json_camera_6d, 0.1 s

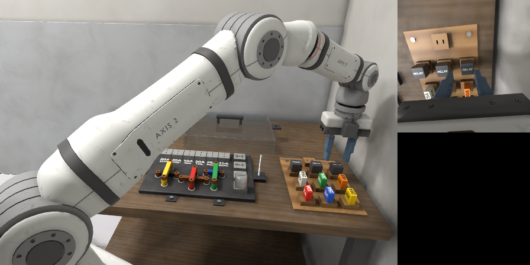R 378 65 771, -2 91 42, 99 7 -10, 40. Base. Camera 458, 1 -90 -43
{"arm": {"position": [0.378, 0.065, 0.771], "rotation": [0.120, -0.417, 0.901, 0.993, 0.068, -0.100], "gripper": 0.040}, "base": [0.000, 0.000, 0.000]}

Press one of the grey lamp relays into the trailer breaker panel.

{"arm": {"position": [0.387, 0.069, 0.776], "rotation": [0.119, -0.420, 0.899, 0.993, 0.063, -0.102], "gripper": 0.040}, "base": [0.000, 0.000, 0.000]}
